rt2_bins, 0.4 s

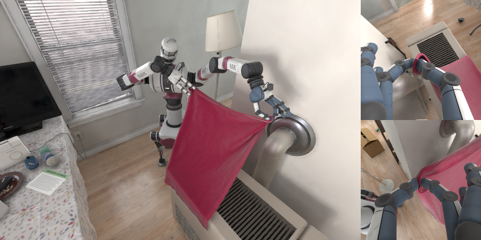R 499 220 1193, -18 76 -62, 96 27 5, 0, tips 0 -12 144, 23 78 145, 0 6 148, -23 78 145. L 800 609 1193, 63 35 -69, 30 -93 -20, 0, tips 0 -1 142, 23 -78 145, 0 -16 146, -23 -78 145. Camera 1455 346 1615, -80 -16 -57, -18 98 -3

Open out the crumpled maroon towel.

0 127 129 128 128 128 128 255 128 128 128 128 128 128 128 128 128 128 128 128 127 129 128 128 128 128 255 128 128 128 128 128 128 128 128 128 128 128 128
